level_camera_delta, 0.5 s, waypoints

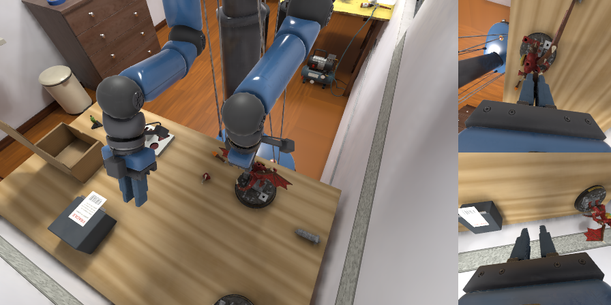R -229 462 201, -11 87 -47, 93 -8 -36, 23. L 28 508 310, 7 99 15, -41 16 -90, 11. Base. Camera 687, -3 83 56, 100 4 0

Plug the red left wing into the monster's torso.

R500500500 L500509500500501501489 B500500500
